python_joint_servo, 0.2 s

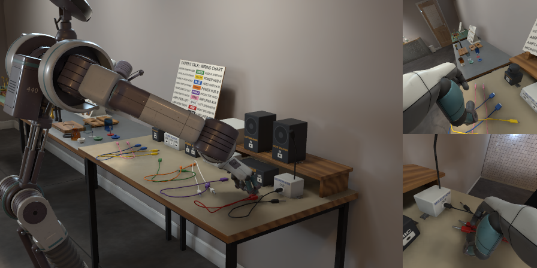R joints 75 49 -88 106 -153 98 -24, 677 -315 824, 37 2 -93, 6 -100 1, 13, tips 24 34 133, 26 82 135, 9 54 92. L joints 125 78 -122 123 -129 95 -37, 572 511 1036, 25 0 -97, 0 -100 0, 20, tips 24 -30 134, 25 -87 135, 8 -54 93. Torso joints 523. Base. Camera -589 -1731 1571, 57 78 -26, 81 -59 0
right.servo_j([1.301, 0.861, -1.533, 1.842, -2.664, 1.703, -0.420])
right.gripper.move(0.013)
right.move_thumb(0.024, 0.034, 0.133)
right.move_index(0.026, 0.082, 0.135)
right.move_middle(0.009, 0.054, 0.092)
left.servo_j([2.177, 1.360, -2.131, 2.153, -2.260, 1.658, -0.653])
left.gripper.move(0.020)
left.move_thumb(0.024, -0.030, 0.134)
left.move_index(0.025, -0.087, 0.135)
left.move_middle(0.008, -0.054, 0.093)
torso.move(0.523)
base.move(0.000, 0.000, 0.000)

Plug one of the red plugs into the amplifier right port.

right.servo_j([1.299, 0.843, -1.534, 1.812, -2.671, 1.680, -0.425])
right.move_thumb(0.023, 0.035, 0.133)
right.move_index(0.025, 0.082, 0.135)
left.servo_j([2.177, 1.361, -2.131, 2.154, -2.260, 1.658, -0.653])
left.move_middle(0.008, -0.055, 0.093)
